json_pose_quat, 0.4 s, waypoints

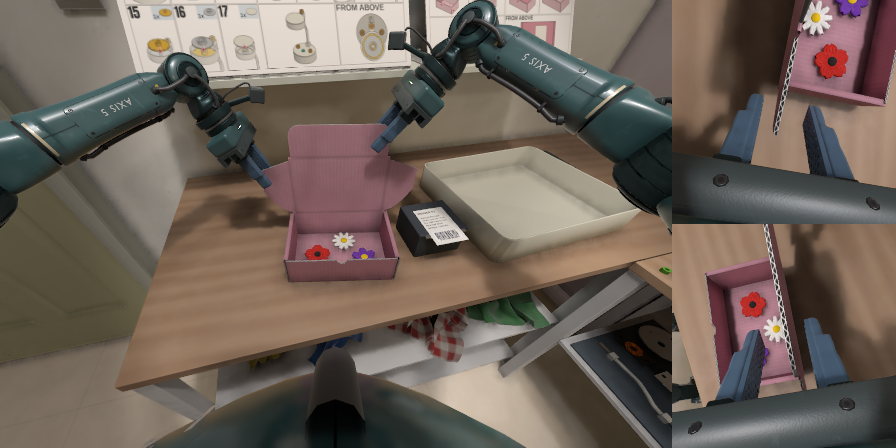R 579 -81 258, 0 61 -79, 100 3 2, 35. L 571 147 182, 3 -47 -88, -100 -3 -2, 35. Base. Head 0 43. Camera 112 0 469, 73 0 -68, 0 -100 0
{"right": {"position": [0.579, -0.081, 0.258], "rotation": [0.227, -0.658, -0.680, -0.232], "gripper": 0.035}, "left": {"position": [0.571, 0.147, 0.182], "rotation": [0.160, 0.694, -0.678, 0.181], "gripper": 0.035}, "base": [0.000, 0.000, 0.000], "head": [-0.002, 0.750]}

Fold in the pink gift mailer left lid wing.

{"right": {"gripper": 0.022}, "left": {"position": [0.571, 0.148, 0.182], "gripper": 0.022}}
